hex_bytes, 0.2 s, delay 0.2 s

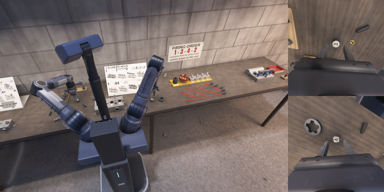R 62 972 1047, 1 100 0, -73 0 -68, 50. L -678 977 1052, 0 100 -1, 34 -1 -94, 50. Base. Camera 1037, -1 68 73, 100 2 0

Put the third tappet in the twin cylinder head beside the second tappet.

8008008008008008008CA8018008888008008008CA800800800
